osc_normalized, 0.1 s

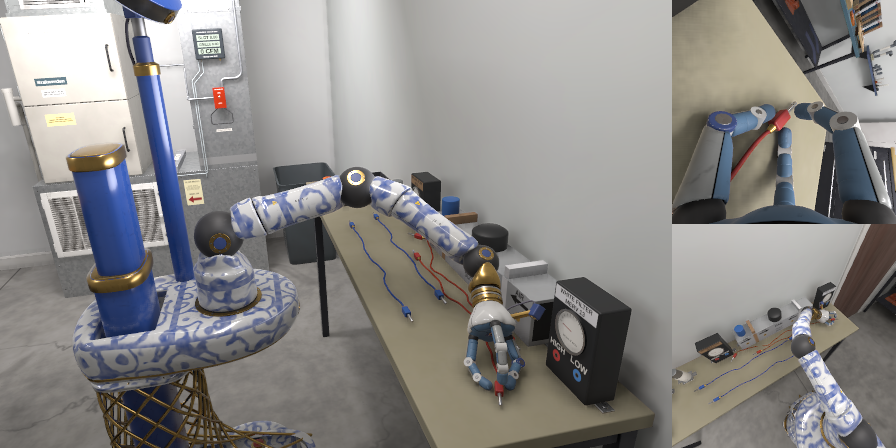R 552 -411 20, -22 -82 -53, -91 -3 42, 27, tips 0 -20 146, 19 11 147, -18 12 146. Base. Camera 165 -1058 610, 15 92 -36, 98 -18 -5

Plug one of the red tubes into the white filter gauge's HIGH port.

[-0.002, -0.003, -0.002, 0.003, 0.002, -0.007, 0.73, 0.000, 0.010, 0.000, -0.007, -0.004, 0.000, 0.006, -0.003, 0.000, 0.000, 0.000, 0.000]
